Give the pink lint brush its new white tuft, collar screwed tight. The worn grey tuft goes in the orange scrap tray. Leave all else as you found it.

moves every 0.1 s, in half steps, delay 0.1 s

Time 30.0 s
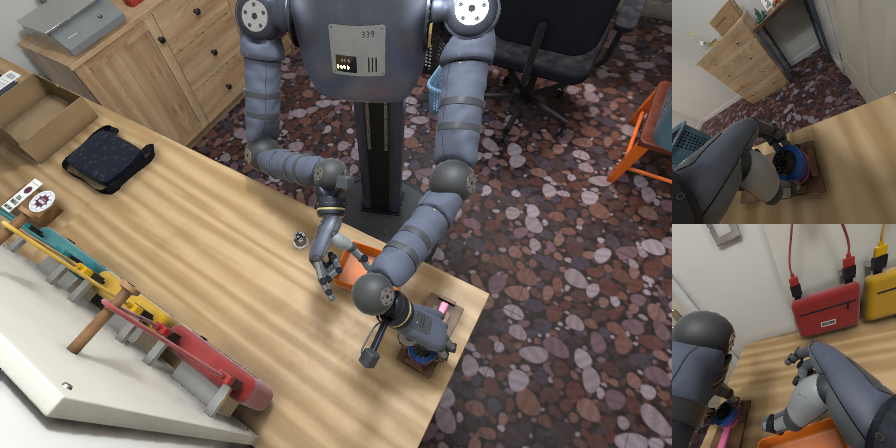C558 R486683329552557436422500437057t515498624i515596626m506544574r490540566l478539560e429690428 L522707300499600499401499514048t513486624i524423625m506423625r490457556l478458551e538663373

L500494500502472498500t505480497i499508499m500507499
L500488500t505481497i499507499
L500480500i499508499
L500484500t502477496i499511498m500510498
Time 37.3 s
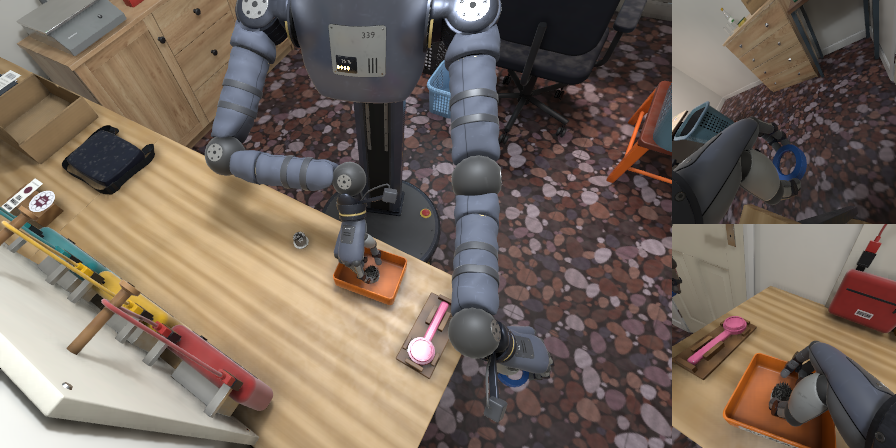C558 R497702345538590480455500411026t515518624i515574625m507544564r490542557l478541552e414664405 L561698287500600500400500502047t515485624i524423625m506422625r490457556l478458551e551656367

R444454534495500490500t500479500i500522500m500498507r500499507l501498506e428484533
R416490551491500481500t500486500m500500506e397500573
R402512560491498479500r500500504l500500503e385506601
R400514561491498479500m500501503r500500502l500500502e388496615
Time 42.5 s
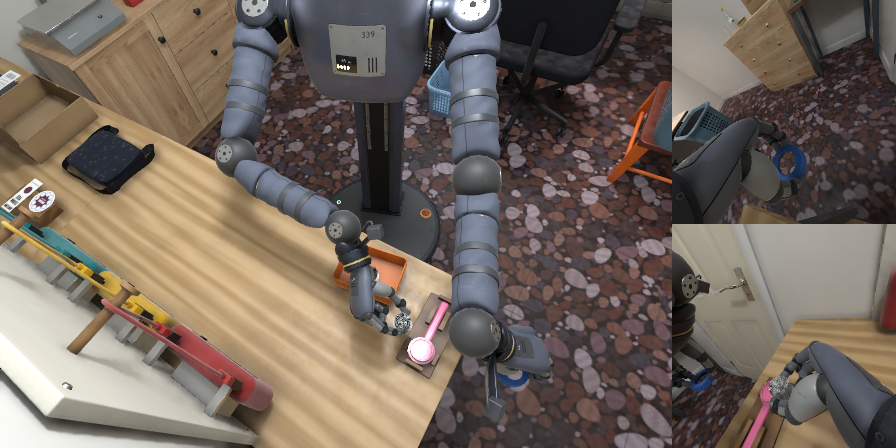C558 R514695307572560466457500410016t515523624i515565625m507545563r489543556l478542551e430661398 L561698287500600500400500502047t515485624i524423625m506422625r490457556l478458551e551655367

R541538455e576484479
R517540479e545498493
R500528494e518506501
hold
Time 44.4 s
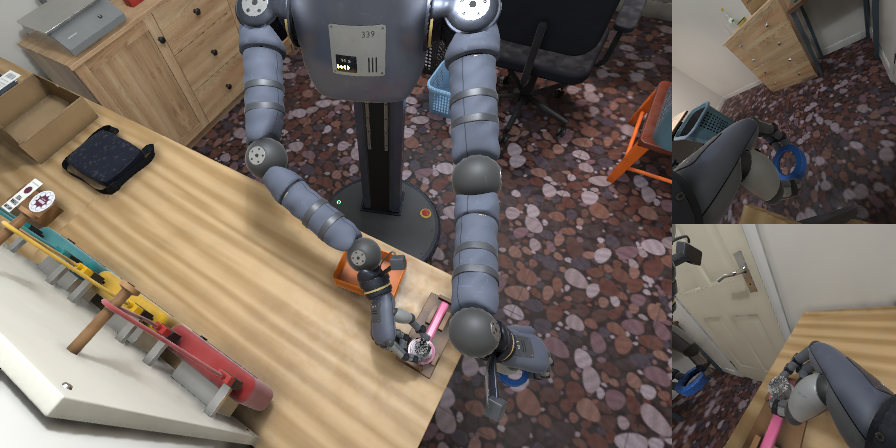C558 R520705300572560465457500410019t516522624i515566625m507545563r489543556l478542551e442661396 L561698287500600500400500502047t515485624i524423625m506422625r490457556l478458551e551655367

R483482509t500496500i500504500
R463466520t500489500i500514500m500499505r500500503l500499501
R448456531t500482500i500521500m500498507r500499504l501498505e419488507
R448458531t500486500i500518500m500498507r501498507l501499504e423484507
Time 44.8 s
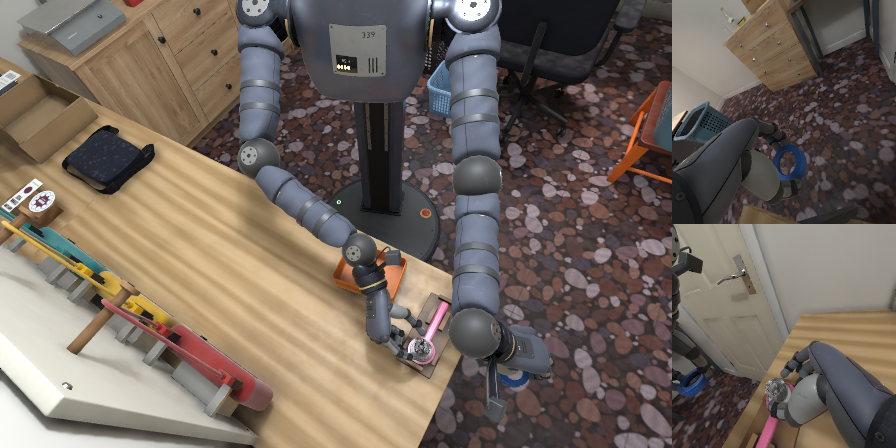C558 R515701303572560465456500410031t515514624i515576625m507544566r489542558l478541552e431660397 L561698287500600500400500502047t515485624i524423625m506422625r490457556l478458551e551655367

R460466525m499500506r500499504e441488508
R479482515r500501503l500500502e468494506
Rm500501503r500500502e488496501 Li497512498m501511498
Rr500500502l500500502
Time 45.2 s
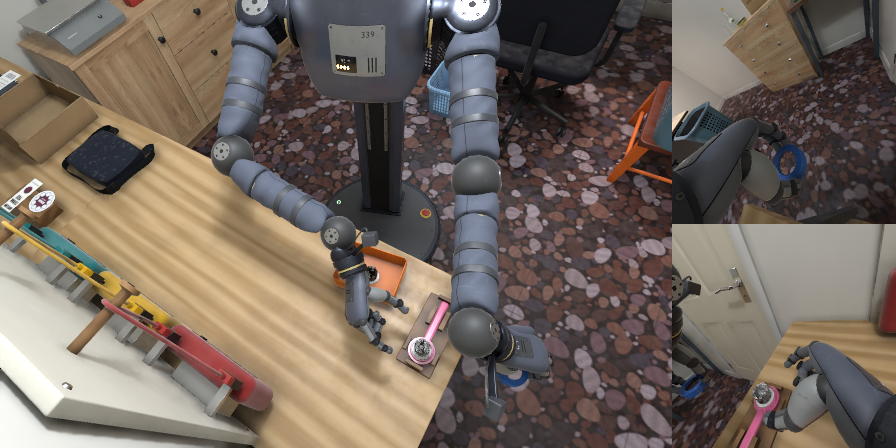C558 R508695308572560465456500410049t515503624i515590625m506543573r490541563l478540556e423658398 L561698287500600500400500502047t515485624i524423625m506422625r490457556l478458551e551655367

R500500500m500500501
R498498504500502500500r500500502l500500502 L496498502
R483490517500510498500 L477496509
R468482534498518498500r500499501l501500501 L453496517
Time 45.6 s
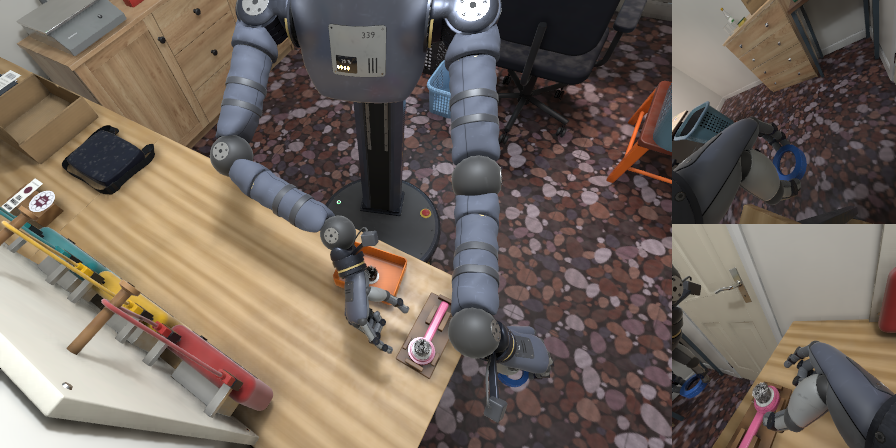C558 R507694308572560464455500411049t515503624i515590625m506543574r490541565l478540558e421659399 L560698287500600500400500502048t515485624i523422625m506422625r490457556l478458551e551656367

R450474553498528498500l501499501 L426492525
R442468564498534498500e458522535 L410488530
R437466568498538498500e460516531 L406488532
R441466566498536498500 L406490534
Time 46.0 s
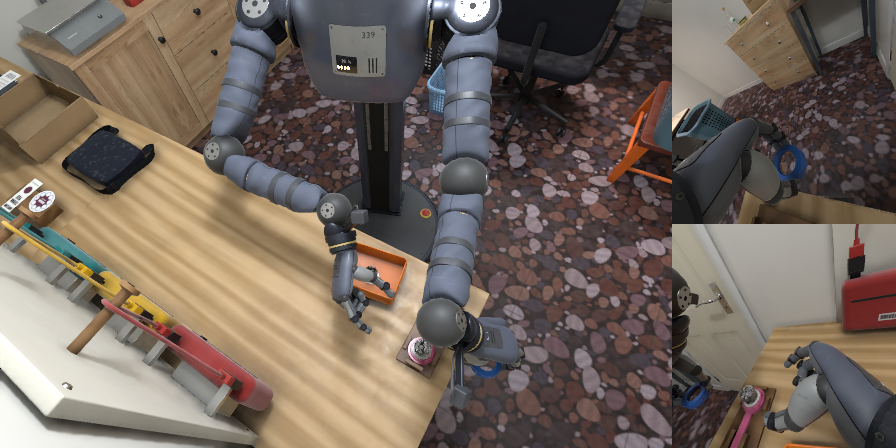C558 R496689319563558449437500422049t515503624i515590625m506543574r490540566l479539560e412664406 L544696292500600500400500502048t515485624i523422625m506422625r490457556l478458551e542659370

R452474555500530500500 L406490532
R465480540500522500500 L412492530e433498518
R481490521500512500500 L434506522e449500517
L459522515e477502509
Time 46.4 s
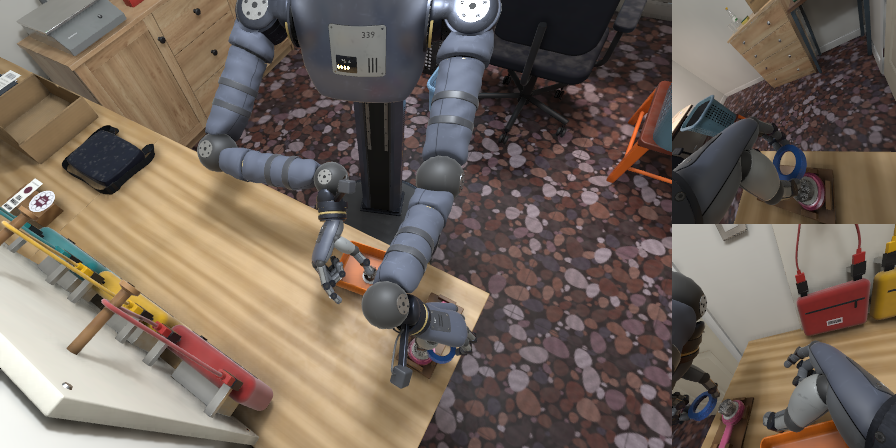C558 R486683329552558437423500436049t515503624i515590625m506543574r490540566l479539560e409666410 L525694299500600500400500502048t515485624i523422625m506422625r490457556l478458551e530659373

L484516505
R504500498500500500500 L498506500
L502500500500500502500
hold
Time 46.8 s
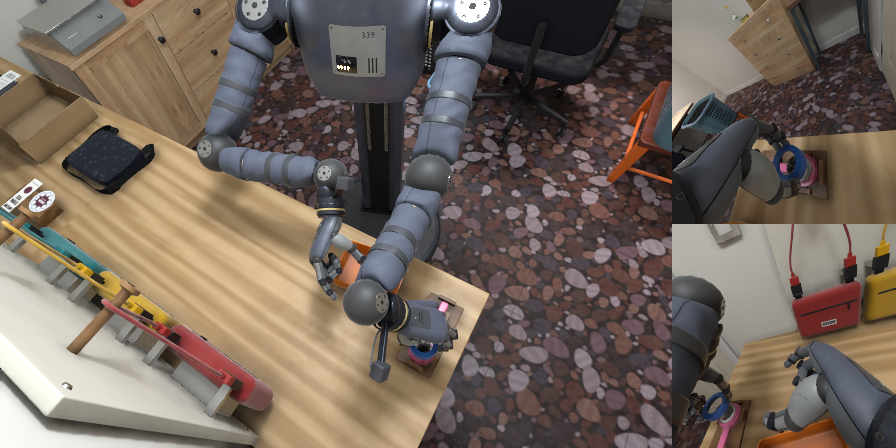C558 R486683329552558437423500437049t515503624i515590625m506543574r490540566l479539560e409666410 L522697300500600500400500502048t515485624i523422625m506422625r490457556l478458551e530659373

hold
L498508498504500498500
L498520498506500498500
L496532500e503490492
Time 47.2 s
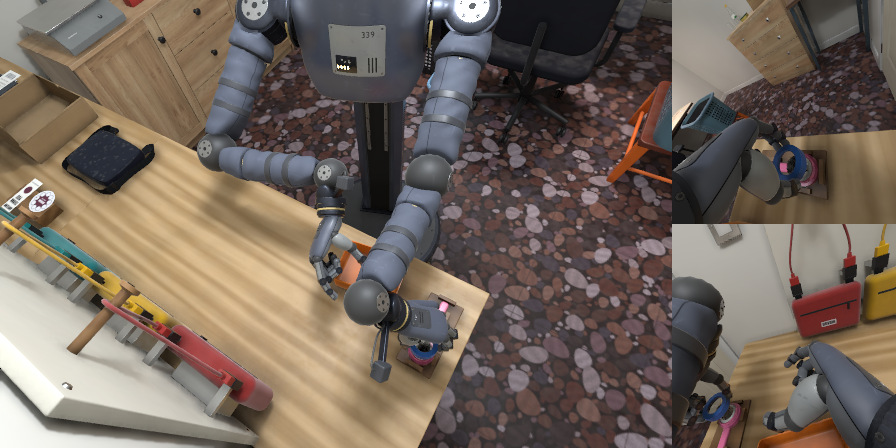C558 R486683329552558437423500437049t515503624i515590625m506543574r490540566l479539560e409666410 L521698300500600502400500502048t515485624i523422625m506422625r490457556l478458551e529658373

L498538500502500500500e510494495
L502532500e508496497
L502524500500502500500e508504501
L502512500496510502500e522526507
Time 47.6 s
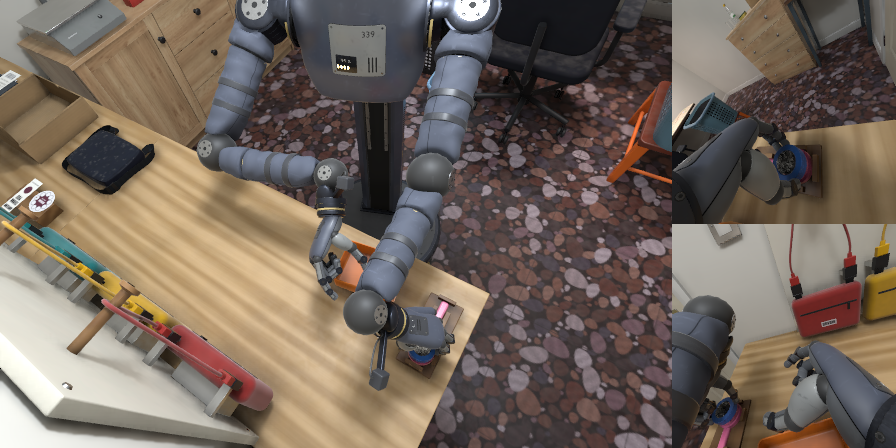C558 R486683329552558437423500437049t515503624i515590625m506543574r490540566l479539560e409666410 L521705300501600503400500502048t515485624i523422625m506422625r490457556l478458551e531657372

L500504502494522502500e537544515
L500500502494540502500
L500500502498556502500t501476495i499512498
L500500500500576500500
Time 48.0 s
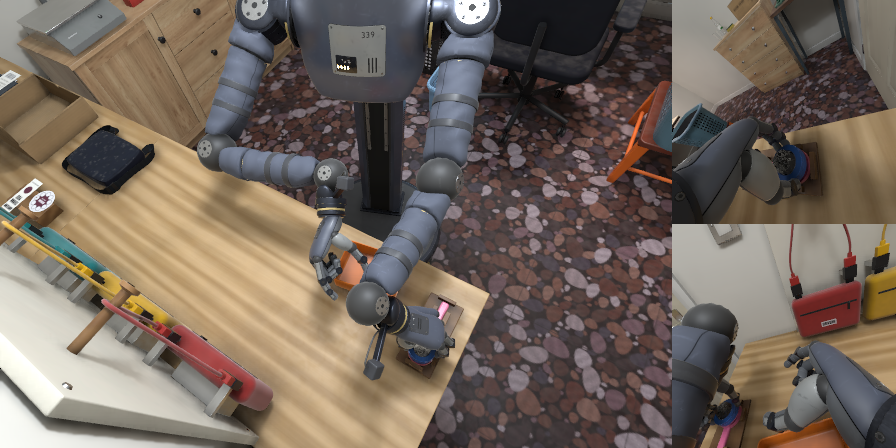C558 R486683329552558437423500437049t515503624i515590625m506543574r490540566l479539560e409666410 L521707300500600500403500524048t515485624i523422625m506422625r490457556l478458551e540668376

L500500500500594500500
L500500500500602500500
L502500500500604500500
L502500500500606500500t502477496i499511498
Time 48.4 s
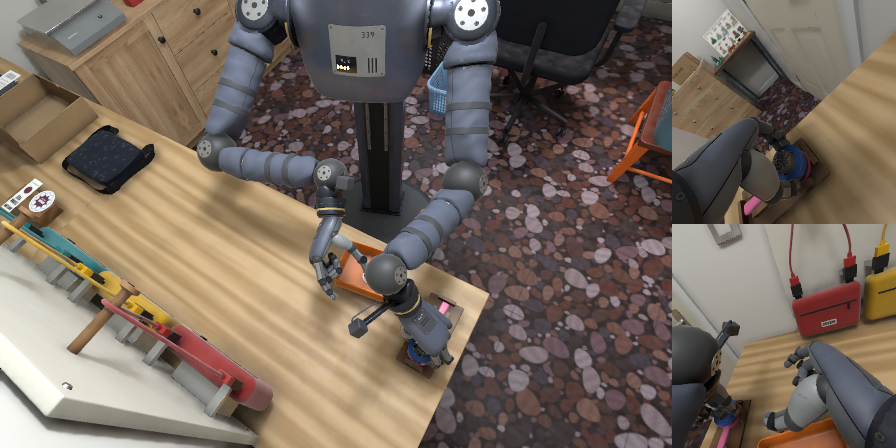C558 R486683329552558437423500437049t515503624i515590625m506543574r490540566l479539560e409666410 L521707300500600501441500580048t514485624i523423625m507422625r490457556l478458551e559677382

L502500500500606502500
L500500500500604502500
L502500500500604502500
L502500500500604502500
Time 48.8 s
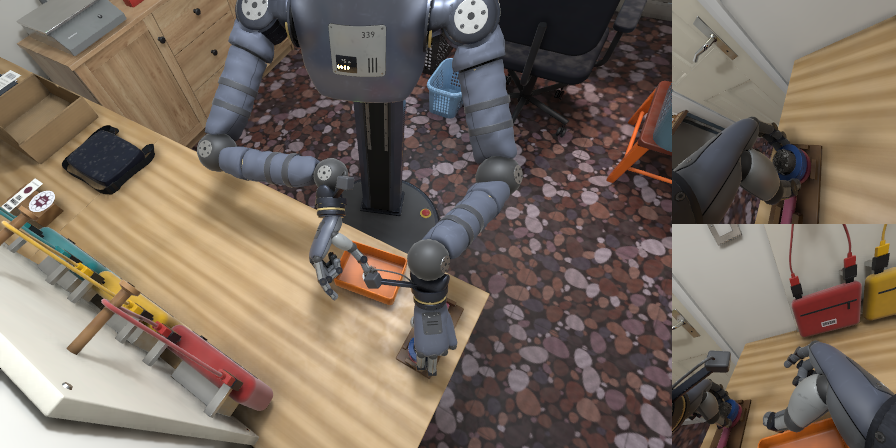C558 R486683329552558437423500437049t515503624i515590625m506543574r490540566l479539560e409666410 L521707301501600500515499599048t514485624i524423625m507422625r490457556l478458551e576676385

L502500498500604502500
L502500498500602502500
L502500496500600502500
L502500496502602502500
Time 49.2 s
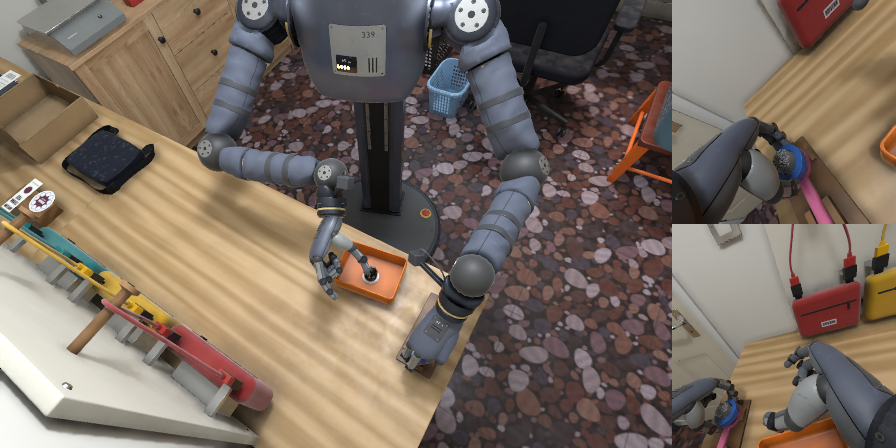C558 R486683329552558437423500437049t515503624i515590625m506543574r490540566l479539560e409666410 L521707301501600499579500561048t515485624i524423625m507422625r490457556l478458551e581668380

L500500498502604500500
L500500498502594500500
L500500498502578500500
L500500500502548500500
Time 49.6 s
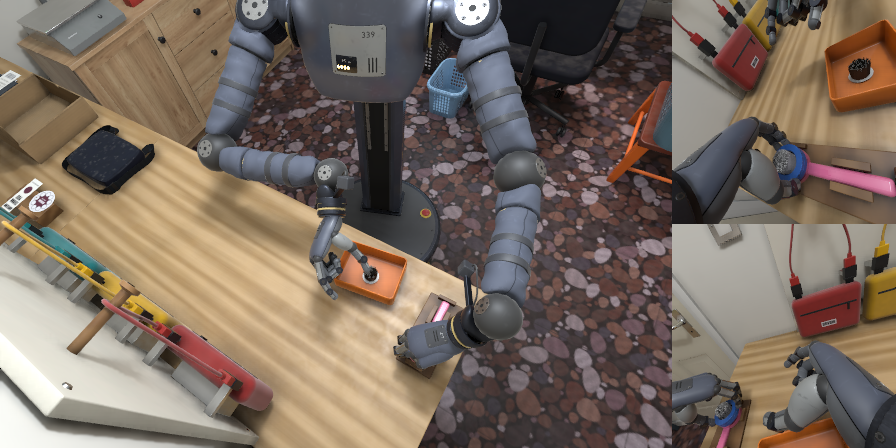C558 R486683329552558437423500437049t515503624i515590625m506543574r490540566l479539560e409666410 L521707301500600499600500495048t515485624i524422625m507422625r490457556l478458551e568657369

hold
L500498500
L500498500500500500500
hold
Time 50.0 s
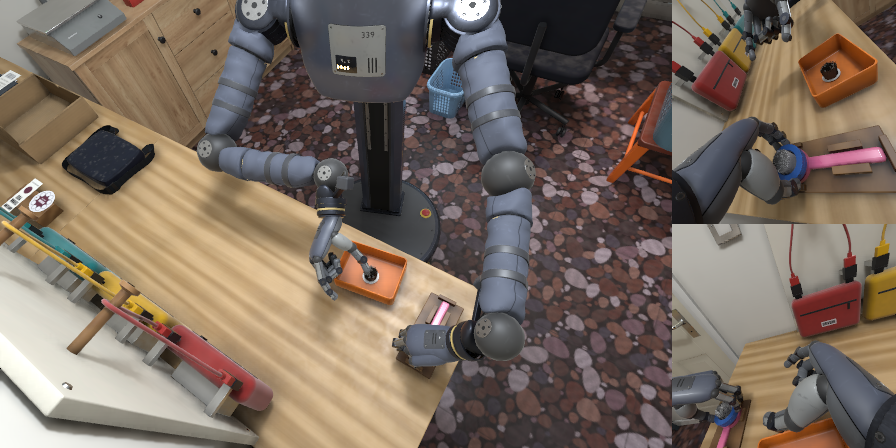C558 R486683329552558437423500437049t515503624i515590625m506543574r490540566l479539560e409666410 L521707301500600500598500481048t515485624i524422625m507422625r490457556l478458551e566655367

hold
hold
hold
Lt501487498i499506499m500507498
L500498500500498500500t500499500i500501500m500501500
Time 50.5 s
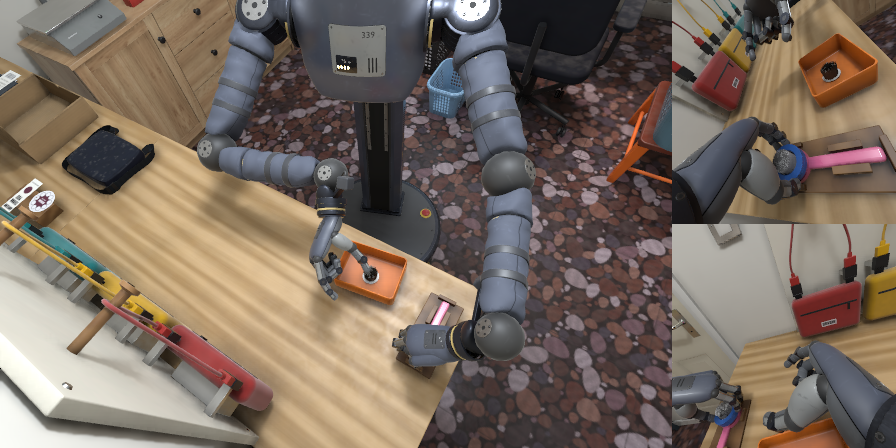C558 R486683329552558437423500437049t515503624i515590625m506543574r490540566l479539560e409666410 L521707301500600500598500481048t515485624i524422625m507422625r490457556l478458551e566655367

L500498500500496500500t500501500i500499500m500499500
L500500500500492500500t500502500i500497500m500497500
L500500500500478500500t500503500i500496500m500496500
L500500500500460500500t500507500i500493500m500493500r500501502l500501501
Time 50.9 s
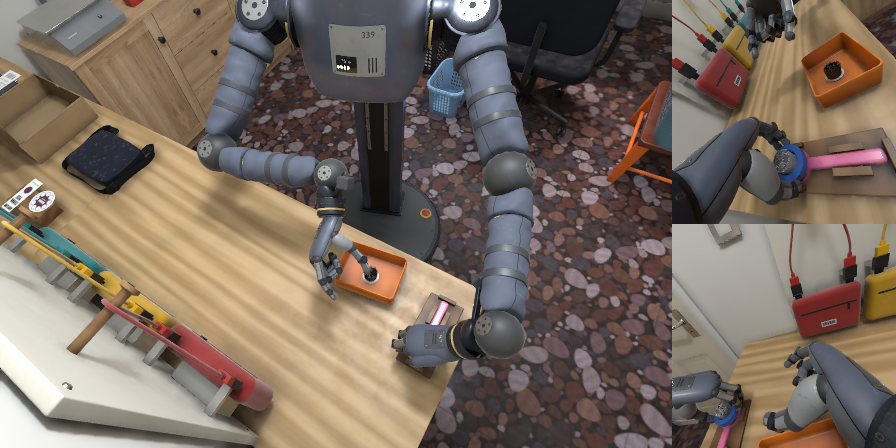C558 R486683329552558437423500437049t515503624i515590625m506543574r490540566l479539560e409666410 L521707300500600500599500489054t515488625i524419625m507418625r490457556l478458551e568657369

L502500500500434500500t500508500i500493500m500494500r500503503l500502504
L500500502502410500500t500505500r500503505l501503504
L500500502500400502500i499498500r500501506l501501505
L500500502500400502500r500500505e533544548
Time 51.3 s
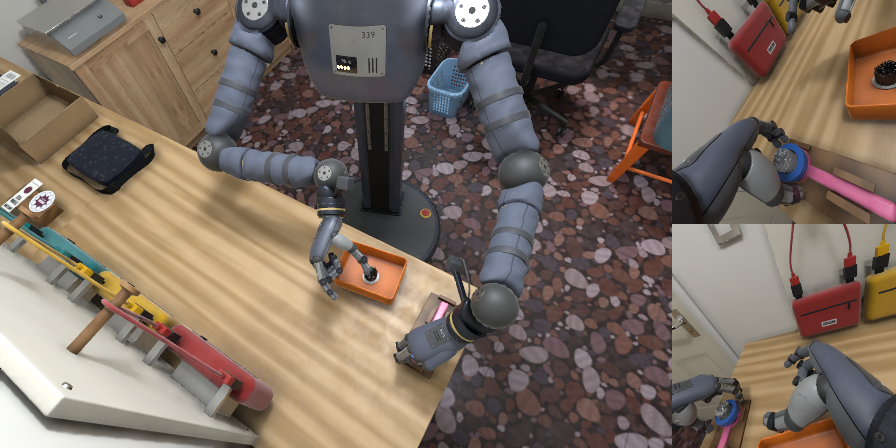C558 R486683329552558437423500437049t515503624i515590625m506543574r490540566l479539560e409666410 L522707300501600500588500547067t515495625i524412625m507413625r490460561l478461555e580667378

L498500502500400502500t500499500r500501503l500500503
L496500500500400500500r500500502
L496500500500398500500r500500502l500500502
L498500500502394500500
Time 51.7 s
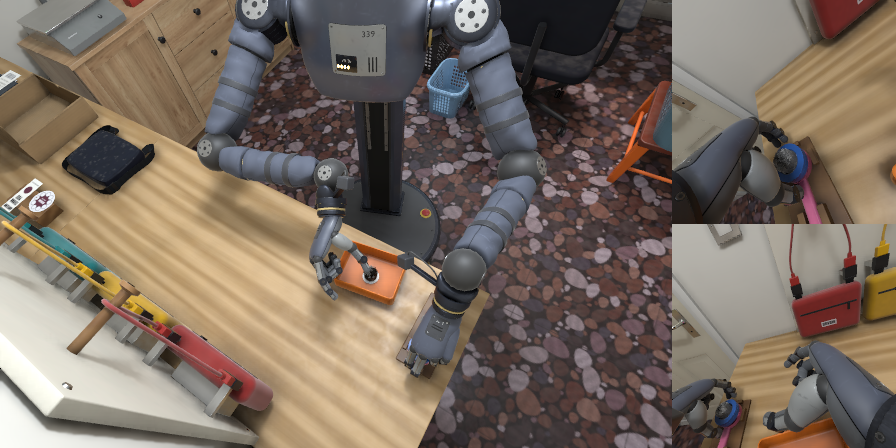C558 R486683329552558437423500437049t515503624i515590625m506543574r490540566l479539560e409666410 L521707300500600500534500594067t515494625i523412625m507413625r490460565l478461558e579675385

L498500500502390500500l501500501
L500502500500390500500
L500502502500390498500
L498502502502390498500
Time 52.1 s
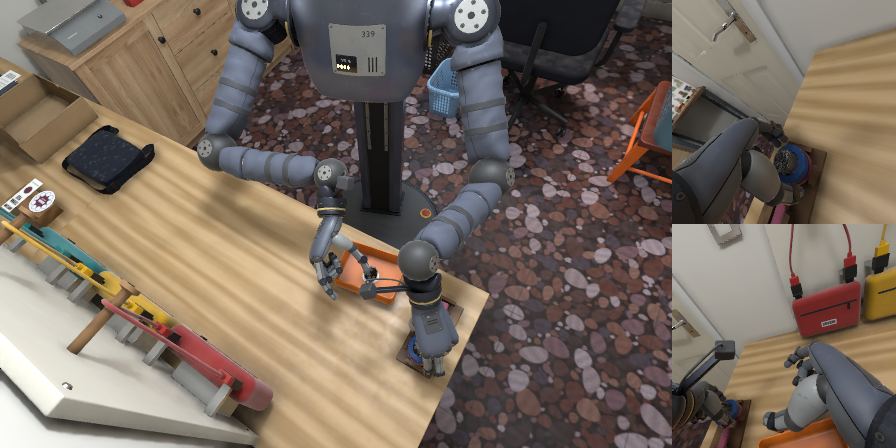C558 R486683329552558437423500437049t515503624i515590625m506543574r490540566l479539560e409666410 L522707300499600499455500590067t515494625i523412625m507413625r490460566l479461559e561678384

L498500502502388498500
L498500502504388498500
L498500504504398498500
L496500506502412498500e429424457
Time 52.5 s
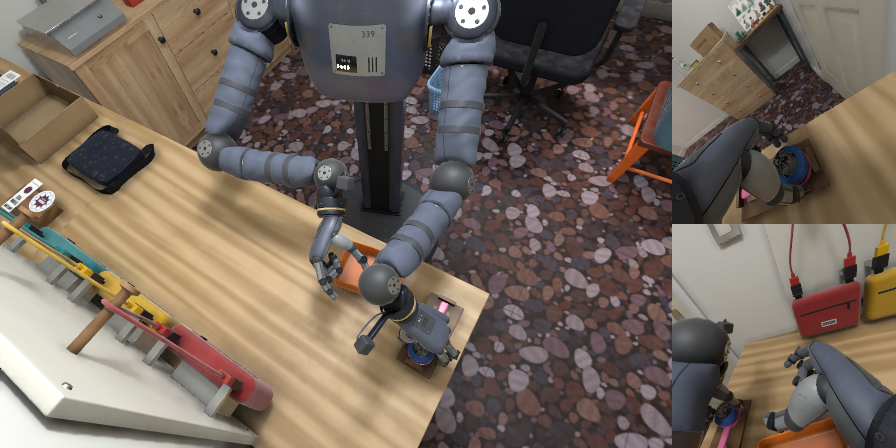C558 R486683329552558437423500437049t515503624i515590625m506543574r490540566l479539560e409666410 L522707300499600499405499531067t515494625i523412625m507413625r490460566l479461559e539669377

L498500506502436498500
L500498502502470500500
hold
L500500502500500500500
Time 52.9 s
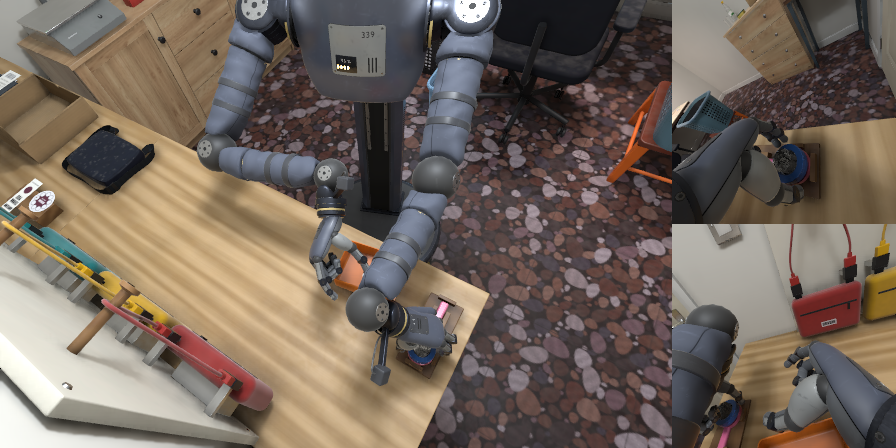C558 R486683329552558437423500437049t515503624i515590625m506543574r490540566l479539560e409666410 L521707301500600500400500503067t515494625i523412625m507413625r490460566l479461559e533661373

hold
hold
Lt500493500i500509500m499508500
L500500500500502500500t500489500i500512500m499512500
L500500498500504500500t500489500i500511500
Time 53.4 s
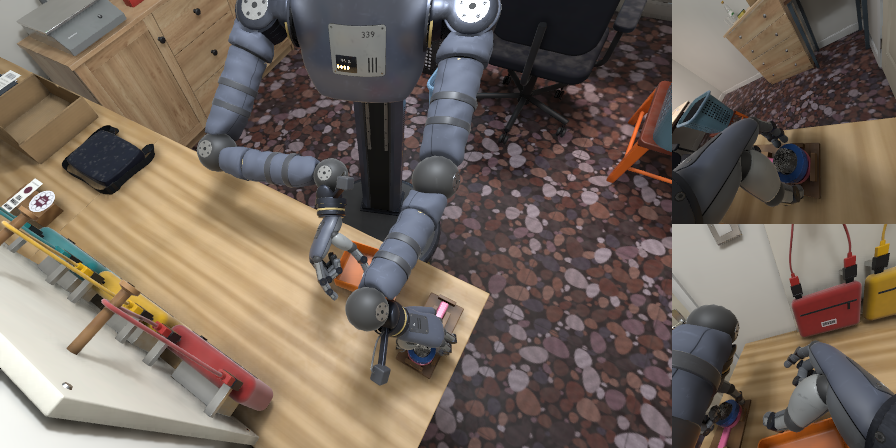C558 R486683329552558437423500437049t515503624i515590625m506543574r490540566l479539560e409666410 L521707301500600500400500503059t515491625i523417625m506417626r490460566l479461559e533661373

L502500498500508500500t500497500i500501500
L500500500500524500500t501494499i500503500m500503499
L500502500500544500500t502477496i499511499m500511497r500500498l500500498e543542515
L500502498500572500500t503462489i498520496m500518494r500500497
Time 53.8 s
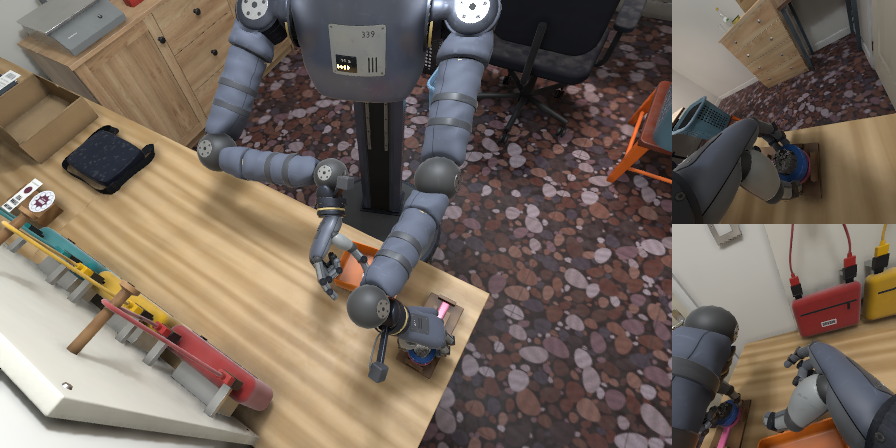C558 R486683329552558437423500437049t515503624i515590625m506543574r490540566l479539560e409666410 L521707301500600500401500516050t515486624i524421626m506422626r490460566l479461559e538666375

L500500498500596500500t503459487i498522495m500520493l501500497
L500500498500606500500i498523495m500521493r500500497e604550531
L500502498500608500500t504463489i499521495m500520494r500500497l501500498
L500502500500610500500t504468492i499518496m500517495r500500497l500500498
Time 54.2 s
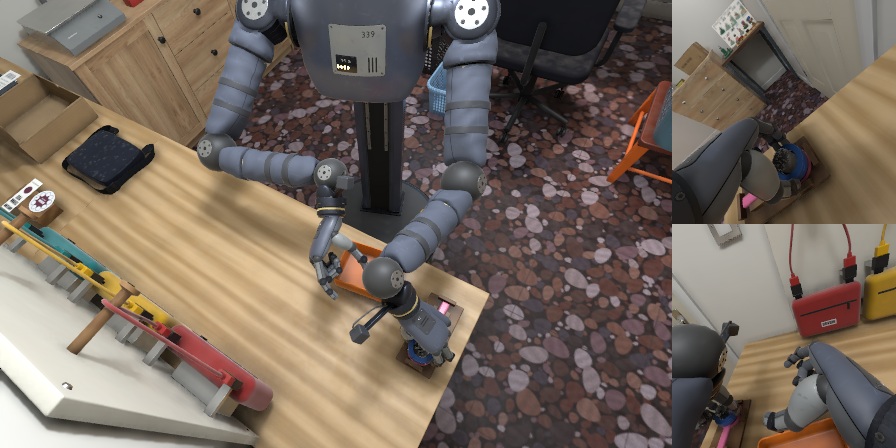C558 R486683329552558437423500437049t515503624i515590625m506543574r490540566l479539560e409667410 L521708300500600500434500575047t514485624i523422625m506423625r490460562l479461556e558676381

L500502500500610502500t503475495i499514498m500513497r500500497l500500498e603502521
L498502500500608502500t502481497i498511499m500510498l500500498
L500502500498608502500t501486498i499508499m500507499r500499497l500499498
L500502500498606502500t501490499i499507499m500506499l500499498
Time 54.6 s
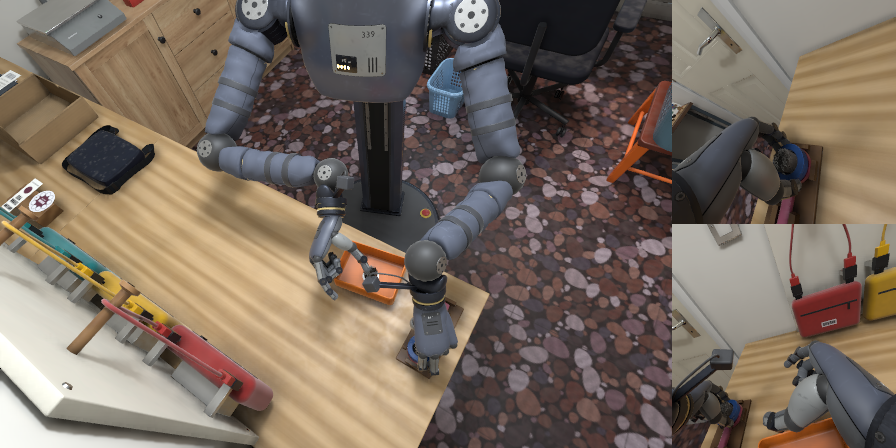C558 R486683329552558437423500437049t515503624i515590625m506543574r490540566l479539560e409666410 L521708300500600501509499600048t515485624i524422626m506423626r491460559l479461553e578674384

L500502500500604500500t501488499i499508499
L500502500500600500500t501483498i499511499m500509498r499499499l500499499
L502502500500596502500t502475495i499514497m500513496e504458468
L502502498502594502500t502472494i499516497m500514496r499498499l500499499
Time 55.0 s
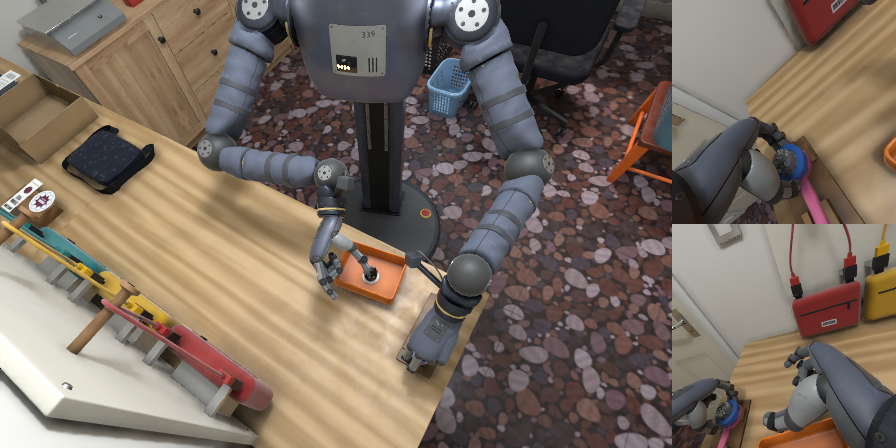C558 R486683329552558437423500437049t515503624i515590625m506543574r490540566l479539560e409666410 L521708301501600500575500566048t515486625i524422626m506423626r490459557l479459552e584666380

L502502498502596500500
L500502500500594500500t502474495i498515498
L500502500500588502500i498514498
L500502500500566502500
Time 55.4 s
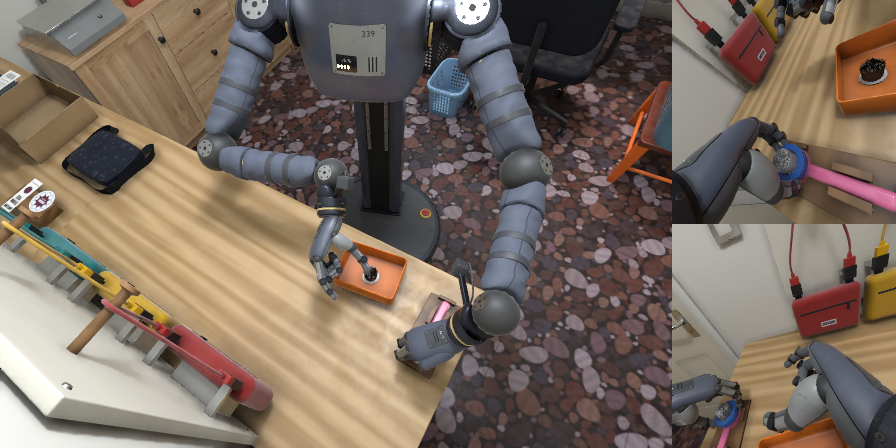C558 R486683329552558437423500437049t515503624i515590625m506543574r490540566l479539560e409666410 L521708301500600500600500503048t515486624i524422626m506423625r490457556l478458551e571657369

L500500500498534500500t502476496m500512497
Lt502477496i499513498m500511497
L502502500
Lt501478496
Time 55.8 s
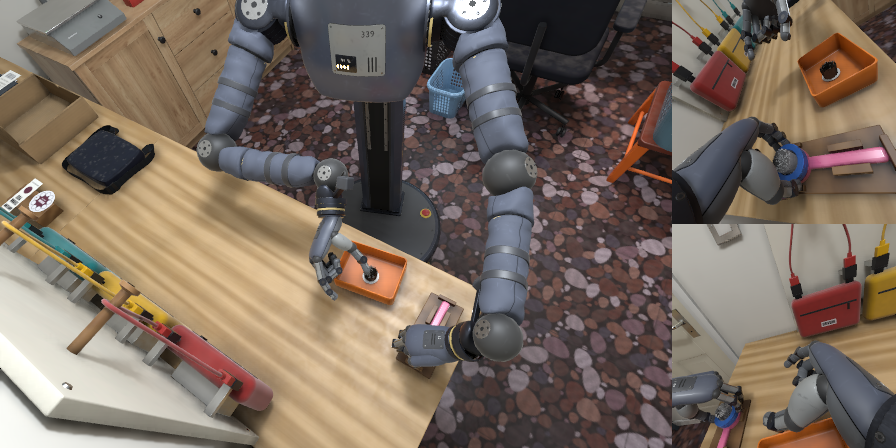C558 R486683329552558437423500437049t515503624i515590625m506543574r490540566l479539560e409666410 L521708301500600500598500480048t516486625i524422626m506423625r490457556l478458551e566653367

Lt501487499i499507499m500506499
L502502500500498500500t500499500i500501500m500501500
L502502500500496500500t500501500i500499500m500499500
L502500500500496500500t500502500i500497500m500497500
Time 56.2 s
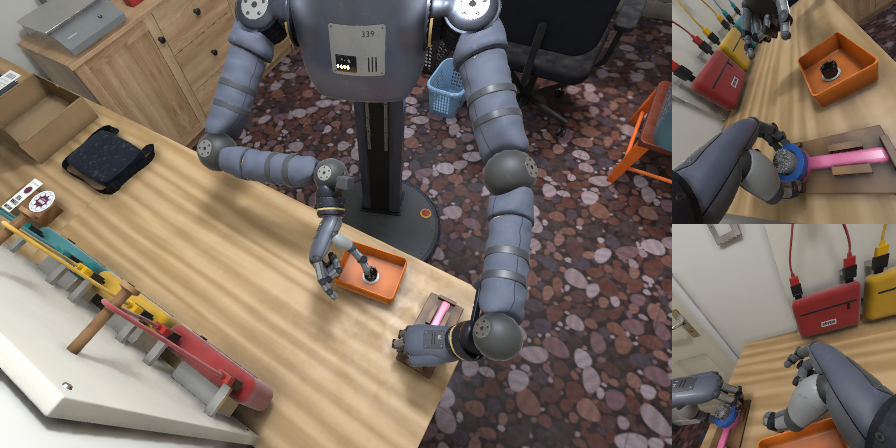C558 R486683329552558437423500437049t515503624i515590625m506543574r490540566l479539560e409666410 L521708301500600500598500482051t515488625i524421626m506422626r490457556l478458551e567654367

L502500500500488500500t500503500i500496500m500497500
L500500500500472500500t500506500i500493500m500493500r500501502l500501501
L500500500500450500500t500506500i500493500m500492500l500501504
L500500500500422500500r500502506l500501503
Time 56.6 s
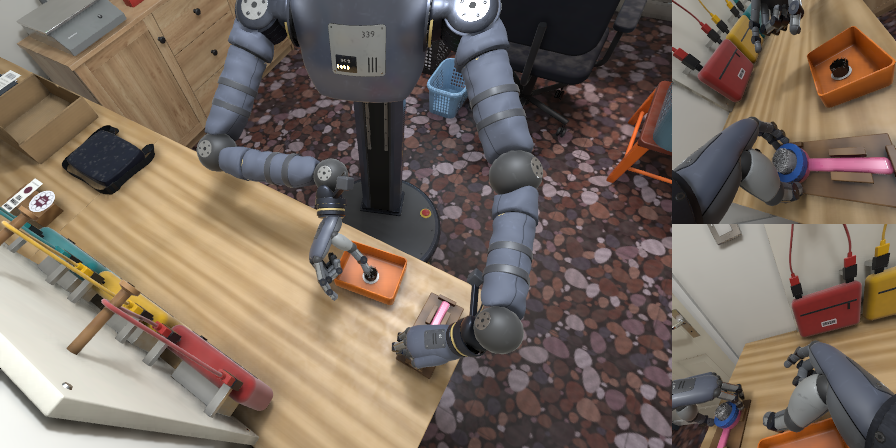C558 R486683329552558437423500437049t515503624i515590625m506543574r490540566l479539560e409666410 L521708300501600500600499502063t515493625i524414626m506415626r490458558l478459552e573658371

L500500500500404502500r500501504l501501505
L498498500500402502500l500500503
L498496500500404502500r500500502l500500503e530536538
L496498502500404502500t500499500r500500502
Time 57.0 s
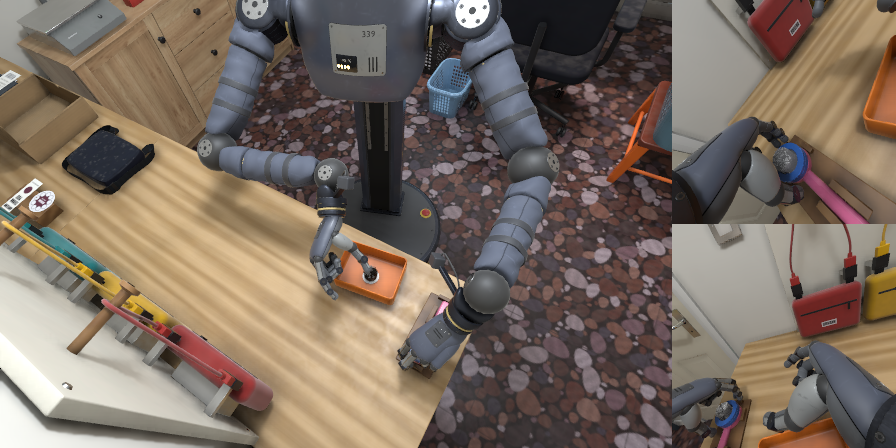C558 R486683329552558437423500437049t515503624i515590625m506543574r490540566l479539560e409666410 L522708300501600500575499567067t515495625i524412626m506412626r490459562l478460557e584667380

L498500500500404502500r500500502
L498500500500400500500r500500502l501500501
L500500500502394500500r500500502
L500498500500390500500r500500502
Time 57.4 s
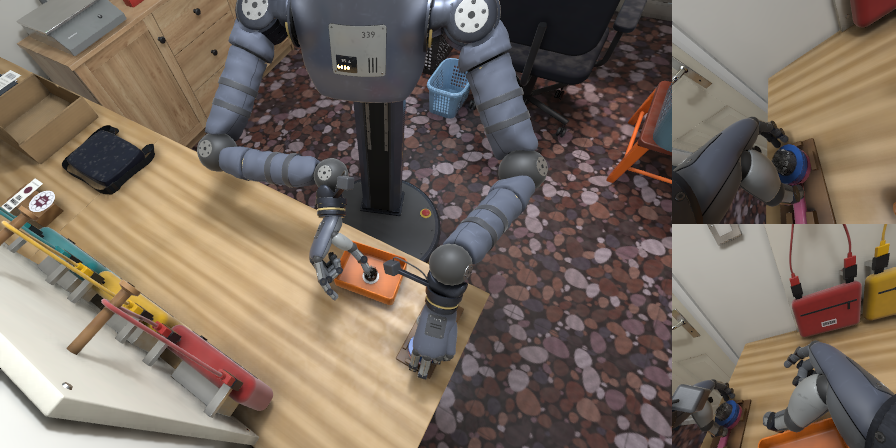C558 R486683329552558437423500437049t515503624i515590625m506543574r490540566l479539560e409666410 L521708300499600500510500599067t515494625i524412626m506412626r490460565l478460558e578674384

L498500500500390498500l500501501
L498500500502390498500
L500500500502390498500
L500500502502388498500e392466469
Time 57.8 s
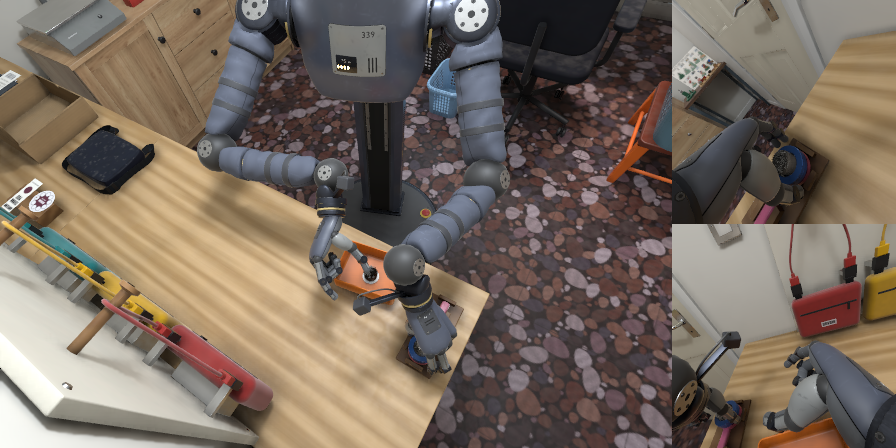C558 R486683329552558437423500437049t515503624i515590625m506543574r490540566l479539560e409666410 L522708300499600499435500576067t515494625i524412626m506412626r490460566l478461559e557675380

L498502502502390498500
L498500502502400498500
L498500504502414500500
L498498504502444500500
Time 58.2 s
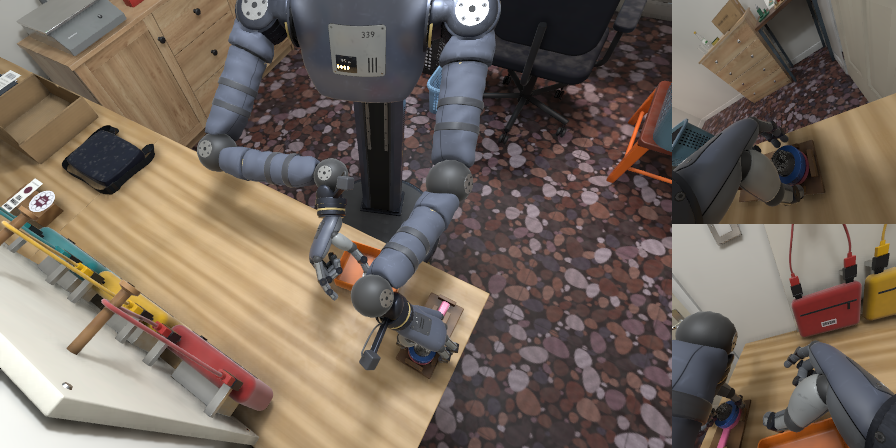C558 R486683329552558437423500437049t515503624i515590625m506543574r490540566l479539560e409666410 L521708300499600499401500513067t515494625i524412626m506412626r490460566l478461559e537664374

L500498504502476500500
hold
hold
L500500500500502500500i500501500m501502500
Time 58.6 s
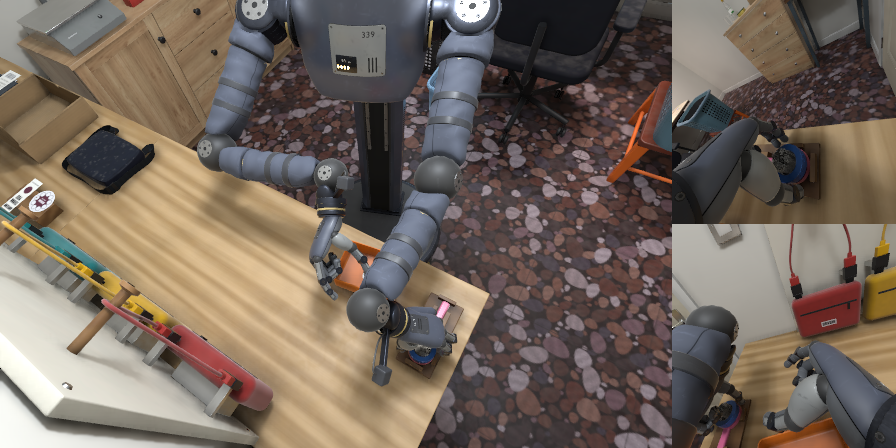C558 R486683329552558437423500437049t515503624i515590625m506543574r490540566l479539560e409666410 L522708301499600500400499502067t515494625i524412626m506412626r490460566l478461559e534660372

L500500500500504500500t500491500i500509500m501510500
L500500500500504500500t500489500i500511500m500512500
L500500500500508500500t500490500i500510500m500506500
L500500500500524500500t500502500
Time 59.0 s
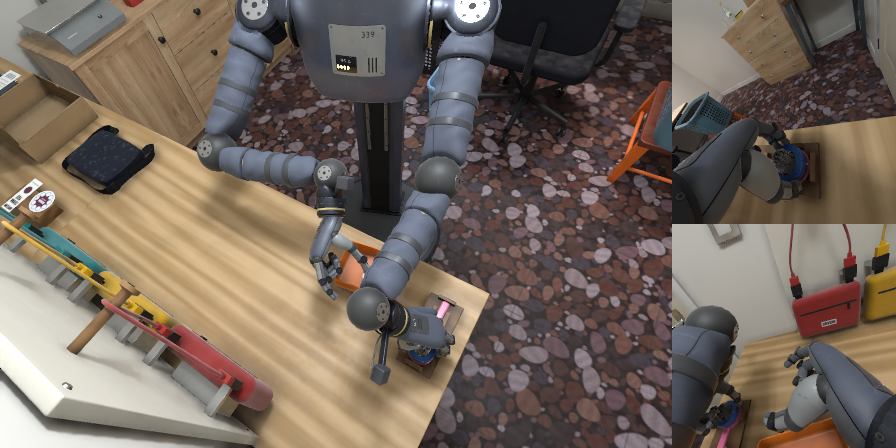C558 R486683329552558437423500437049t515503624i515590625m506543574r490540566l479539560e409666410 L521708301499600500400499506051t515487625i524421626m506421626r490460566l478461559e535661373

L500502500500544500500t501487498i499506499m500508498r500500499l501500499
L502502500500572500500t502470493i498513497m499516495r500500497l501500497
L502502500500594500500t503456486i498519495m499520493e594558530
L502502500498606500500t502459488r500500497l501500497
